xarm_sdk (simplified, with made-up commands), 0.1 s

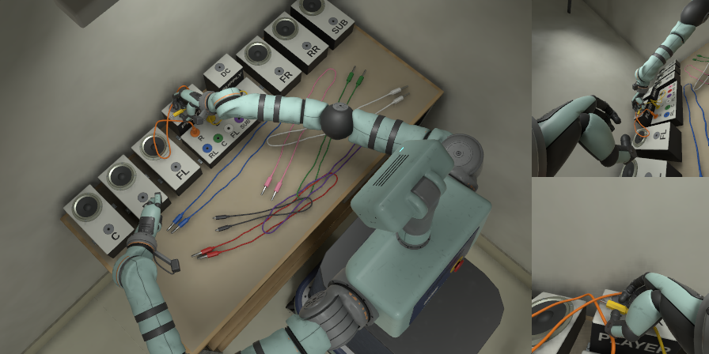R 775 73 102, 24 53 -81, 96 -26 12, 7, tips 15 25 91, 15 53 92, 6 36 62. L 558 312 231, 32 -38 -87, -56 66 -50, 12, tips 14 -22 90, 14 -57 91, 5 -37 62. Base. Camera 135 388 1421, 23 -25 -94, -73 -68 0
right.set_servo_cartesian([774.8, 72.7, 101.7, 171.6, -35.0, 79.8])
right.set_gripper_position(78)
right.move_thumb(15.0, 24.7, 90.7)
right.move_index(15.0, 52.9, 91.7)
right.move_middle(5.5, 36.5, 62.4)
left.set_servo_cartesian([557.7, 312.2, 230.8, -150.1, -0.2, -139.6])
left.set_gripper_position(131)
left.move_thumb(14.4, -21.8, 90.1)
left.move_index(14.3, -57.2, 91.2)
left.move_middle(5.0, -36.6, 62.3)
base.move(0.0, 0.0, 0.0)

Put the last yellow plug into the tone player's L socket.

right.set_servo_cartesian([775.4, 73.1, 101.4, 171.6, -35.0, 79.8])
right.set_gripper_position(30)
right.move_thumb(15.0, 27.7, 90.7)
right.move_index(16.0, 47.9, 91.7)
right.move_middle(5.5, 36.5, 62.5)
left.set_servo_cartesian([558.0, 312.5, 230.6, -150.1, -0.2, -139.6])
left.move_thumb(14.4, -21.7, 90.0)
left.move_index(14.1, -57.8, 91.3)
left.move_middle(5.0, -36.4, 61.7)
base.move(0.0, 0.1, 0.0)
